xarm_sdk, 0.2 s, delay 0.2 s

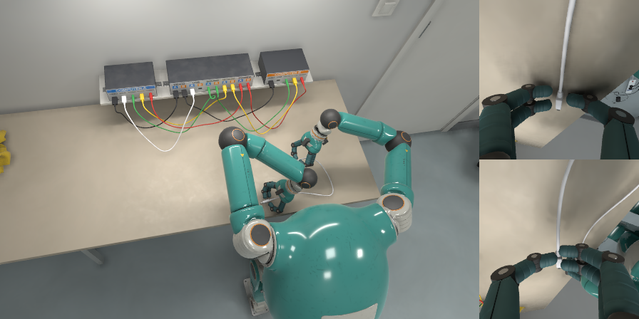R 402 -40 87, -23 40 -89, -96 -26 13, 2, tips 0 -11 130, 12 7 130, -12 9 130. L 290 93 4, 4 45 -89, -98 -16 -13, 18, tips 0 18 129, 12 -17 130, -12 -17 131. Base. Camera -144 435 1347, 42 -18 -89, -21 -97 10
right.set_servo_cartesian([402.4, -39.9, 87.2, 171.6, 26.0, -78.3])
right.set_gripper_position(14)
right.move_thumb(0.0, -10.9, 129.8)
right.move_index(11.5, 7.4, 129.6)
right.move_middle(-11.5, 9.2, 130.4)
left.set_servo_cartesian([290.0, 92.6, 4.1, -171.7, 25.8, -77.0])
left.set_gripper_position(124)
left.move_thumb(0.0, 18.4, 129.4)
left.move_index(11.5, -16.9, 130.0)
left.move_middle(-11.5, -17.3, 130.9)
base.move(0.0, 0.0, 0.0)

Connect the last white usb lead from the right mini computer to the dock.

right.set_servo_cartesian([402.6, -40.0, 87.2, 171.6, 26.1, -78.2])
right.set_gripper_position(0)
right.move_thumb(0.0, 12.2, 109.4)
right.move_index(11.5, -11.2, 116.6)
right.move_middle(-11.5, -12.8, 115.2)
left.set_servo_cartesian([289.1, 92.6, 6.3, -171.9, 26.0, -77.1])
left.set_gripper_position(33)
left.move_thumb(0.0, 11.5, 129.4)
left.move_index(11.5, -10.2, 130.8)
left.move_middle(-11.5, -8.2, 131.0)
